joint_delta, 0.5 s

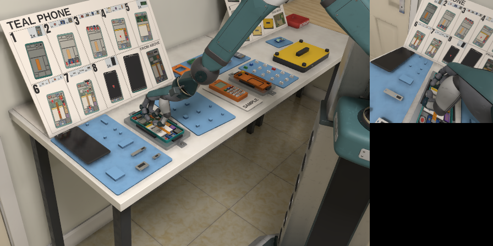R joints 92 43 109 -12 33, 71 -593 847, 32 -14 -94, -46 -88 -3, 6, tips 18 32 106, 18 62 108, 6 43 74. Torso joints 628. Base. Camera 928 -272 1507, -79 -20 -58, -29 95 7

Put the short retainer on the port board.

R435501678211613499t500500500i500500500m500500499 B500500500
